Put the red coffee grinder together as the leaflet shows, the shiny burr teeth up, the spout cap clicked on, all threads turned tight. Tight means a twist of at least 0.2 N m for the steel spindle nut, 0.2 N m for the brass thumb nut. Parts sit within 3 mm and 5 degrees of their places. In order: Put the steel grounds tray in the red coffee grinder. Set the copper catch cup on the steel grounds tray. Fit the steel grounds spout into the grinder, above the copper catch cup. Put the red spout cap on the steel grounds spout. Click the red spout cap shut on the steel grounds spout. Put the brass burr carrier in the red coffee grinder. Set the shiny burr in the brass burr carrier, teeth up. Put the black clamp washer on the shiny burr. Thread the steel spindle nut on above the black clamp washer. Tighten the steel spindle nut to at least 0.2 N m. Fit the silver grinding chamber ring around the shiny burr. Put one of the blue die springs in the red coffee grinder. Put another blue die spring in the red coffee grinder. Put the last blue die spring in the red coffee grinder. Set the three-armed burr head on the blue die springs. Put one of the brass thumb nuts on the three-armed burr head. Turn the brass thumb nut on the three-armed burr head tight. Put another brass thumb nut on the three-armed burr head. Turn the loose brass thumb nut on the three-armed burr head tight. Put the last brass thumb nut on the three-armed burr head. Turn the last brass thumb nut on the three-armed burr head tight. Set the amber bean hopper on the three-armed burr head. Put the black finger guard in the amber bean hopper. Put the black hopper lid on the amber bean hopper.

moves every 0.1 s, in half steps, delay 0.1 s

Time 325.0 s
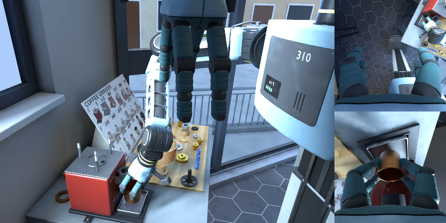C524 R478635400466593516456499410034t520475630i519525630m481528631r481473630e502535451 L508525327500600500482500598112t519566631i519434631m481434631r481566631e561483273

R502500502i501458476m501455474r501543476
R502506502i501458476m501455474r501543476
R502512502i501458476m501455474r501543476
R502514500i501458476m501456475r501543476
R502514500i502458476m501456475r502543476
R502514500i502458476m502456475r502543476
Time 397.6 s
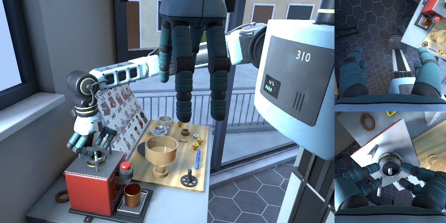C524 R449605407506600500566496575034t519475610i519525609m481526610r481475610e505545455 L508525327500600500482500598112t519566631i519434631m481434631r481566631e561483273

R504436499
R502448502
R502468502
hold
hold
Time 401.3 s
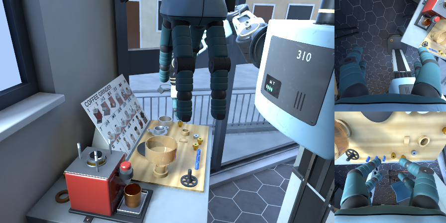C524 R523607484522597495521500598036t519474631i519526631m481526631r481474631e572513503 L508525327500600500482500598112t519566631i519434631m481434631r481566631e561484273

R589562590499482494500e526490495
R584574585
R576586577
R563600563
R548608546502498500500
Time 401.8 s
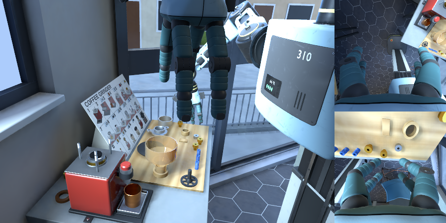C524 R540622503526597496512501599036t519474631i519526631m481526631r481474631e577511502 L508525327500600500482500598112t519566631i519434631m481434631r481566631e561483273

R530598527
R514578511
R507546503
hold
hold
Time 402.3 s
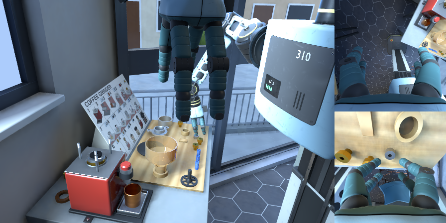C524 R545640508526596497511501599036t519474631i519526631m481526631r481474631e567519504 L508525327500600500482500598112t519566631i519434631m481434631r481566631e561484273

R502500500
hold
hold
R502512498
R501524496
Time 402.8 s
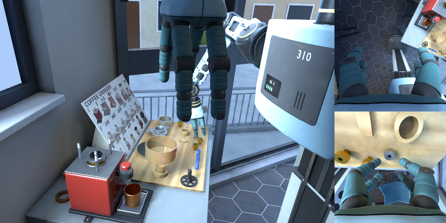C524 R545640508526597497511500599036t519474631i519526631m481526631r481474631e567519504 L508525327500600500482500598112t519566631i519434631m481434631r481566631e561483273

R501532496
R502530498
R502520498
R502510500
hold
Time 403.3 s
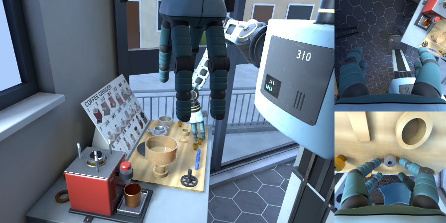C524 R545646508526597497511500599036t519474631i519526631m481526631r481474631e563523504 L508525327500600500482500598112t519566631i519434631m481434631r481566631e561483273

Rt500506500i500494500m500494500r500506500
Rt500502500i500498500m500497500r500503500
Rt500505499i500492498m500492498r500508498
Rt500504499i500492498m500493498r500507498
R502498498
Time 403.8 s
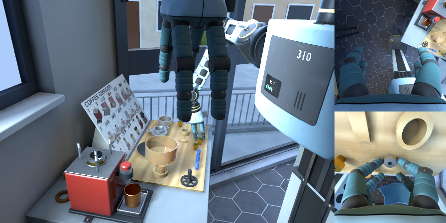C524 R545646508526597497511500599030t519477631i519523631m481522631r481478631e562523504 L508525327500600500482500598112t519566631i519434631m481434631r481566631e561483273

R502488498t500504499i500494499m500495499r500505499
R502476498t500504499i500495499m500495499r500505499
R502470498t500504499i500495499m500495499r500505499
R504472499t500504499i500494498
R502480500t500505499i500493498m500497499r500503499
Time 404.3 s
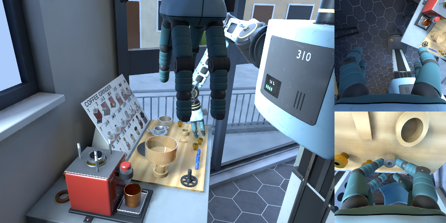C524 R545643508526597497511500599020t519481630i519517630m481513629r481487629e564521504 L508525327500600500482500598112t519566631i519434631m481434631r481566631e561483273

hold
Rt500505499i500492498m500498500r500502500
Rm500498500r500502500
Rt500506499i500491498m500498500r500502500
Rm500498499r500502499
Rt500507498i500490497m500498499r500502499
hold
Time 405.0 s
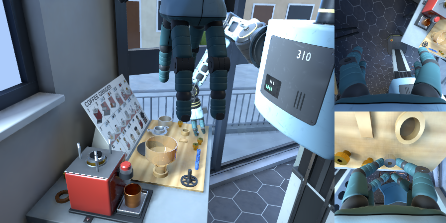C524 R545641508526597497511500599019t519482631i519517631m481509628r481491628e566520504 L508525327500600500482500598112t519566631i519434631m481434631r481566631e561483273

R501500496i500489496m500498500r500502500
hold
Ri500488496
R504498497
Rt500507498m500499499r500501499
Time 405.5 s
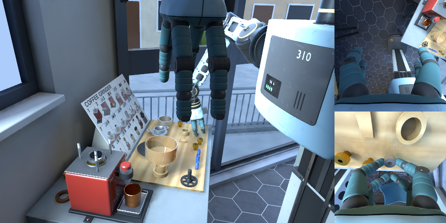C524 R545641507526597497511500599018t519482631i519517631m481508628r481492628e565520504 L508525327500600500482500598112t519566631i519434631m481434631r481566631e561483273

Rm500498499r500502499
Ri500488495
R497482494t500508497i500487495
R487454488m500498499r500502499e530480498
R469426476
R448412461
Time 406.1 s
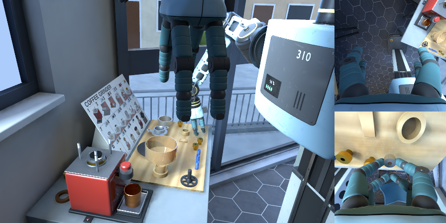C524 R544639507526597497511500599018t519482631i519517630m481507627r481493627e567519504 L508525327500600500482500598112t519566631i519434631m481434631r481566631e561483273

R431414448500488500500
R416420437500466500500
R407430433500446498500
R402438428500434498500
R400444426500428500500
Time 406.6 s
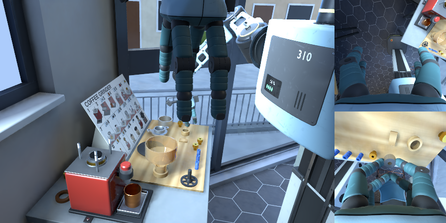C524 R530622496526597501496500600018t519482630i519517630m481507627r481493627e570515504 L508525327500600500482500598112t519566631i519434631m481434631r481566631e561483273

R399448424500426500500
R399450422500424500500
R399452420500424500500
R400454418500426500500
R402456417500426500500
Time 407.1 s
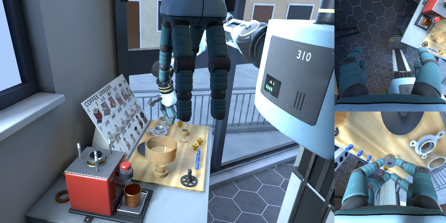C524 R510612482523596513450500586018t519482630i519517630m481507627r481493627e557523504 L508525327500600500482500598112t519566631i519434631m481434631r481566631e561483273

R404458415500426500500
R405458413500426502500
R409460410502426502500e408536457
R412460407502424502500
R414462405502424502500
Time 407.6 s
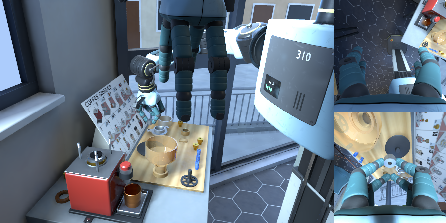C524 R487602463512596524410500543018t519482630i519517630m481507627r481493627e539534497 L508525327500600500482500598112t519566631i519434631m481434631r481566631e561483273

R416464402500424502500
R419466400500426502500
R423466397500426502500
R426468394500428502500
R427472390500430502500
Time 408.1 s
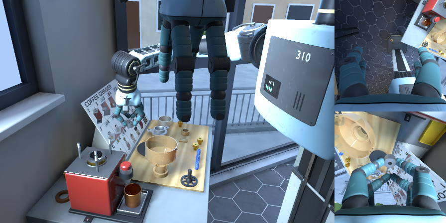C524 R471596444498596527400500494018t519482630i519517630m481507627r481493627e521538485 L508525327500600500482500598112t519566631i519434631m481434631r481566631e561484273

R427478390500444502500
R427484388
R432496395498486502500
R438512404
R455530429
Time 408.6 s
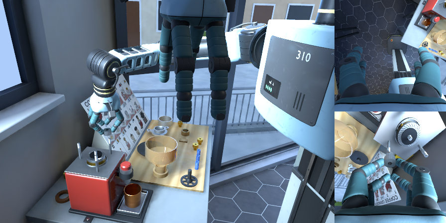C524 R453591419488596525411501455018t519482630i519517630m481507627r481493627e508538465 L508525327500600500482500598112t519566631i519434631m481434631r481566631e561483273

R475542458498500502500
R491540483
R500526498
hold
hold
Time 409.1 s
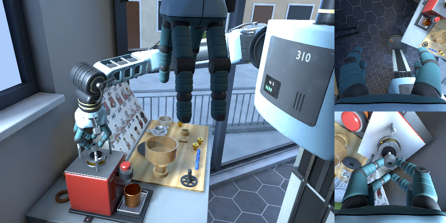C524 R447597409488596525411500455018t519482630i519517630m481507627r481493627e504540454 L508525327500600500482500598112t519566631i519434631m481434631r481566631e561484273

hold
R502500500
hold
R504500501
R505502503
R505506505
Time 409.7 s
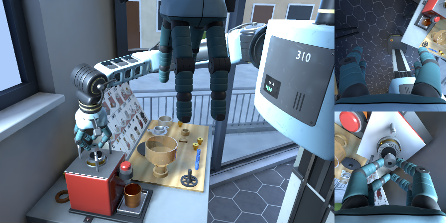C524 R447598409487596524411499455018t519482630i519517630m481507627r481493627e504541454 L508525327500600500482500598112t519566631i519434631m481434631r481566631e561484273

R503512504
R502516502
R502518500
hold
R502506502
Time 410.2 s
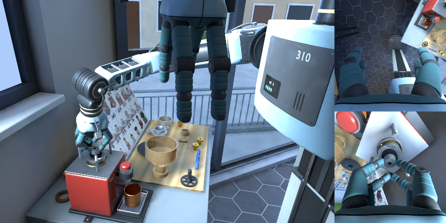C524 R447601410487596524411500455018t519482630i519516630m481507627r481493627e504542454 L508525327500600500482500598112t519566631i519434631m481434631r481566631e561484273

R502502502
hold
hold
R509500502498546498500t500513496i500478490m500490495r500510495
R513498506498594498500t500521491i500468482m500480488r500520488
R519498502498630498500i500467480m500479487r500521487
